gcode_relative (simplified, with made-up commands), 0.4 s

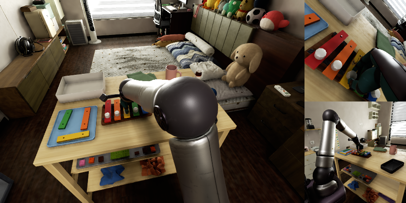R 580 261 68, -1 -1 -100, 96 29 -2, 9, tips 16 30 124, 15 63 125, 7 44 67, -10 40 59, -22 41 54. Camera 26 151 613, 75 -4 -67, -5 -100 0

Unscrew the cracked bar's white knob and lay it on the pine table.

G91 G1 X-0.3 Y-0.3 Z0.1 A0.2 B-0.2 C37.1 S0.0
M100 (thumb) -0.1 -1.0 0.5
M100 (middle) 0.2 1.2 -4.1
M100 (ring) 0.1 0.9 -2.3
M100 (little) -0.5 1.2 -3.0
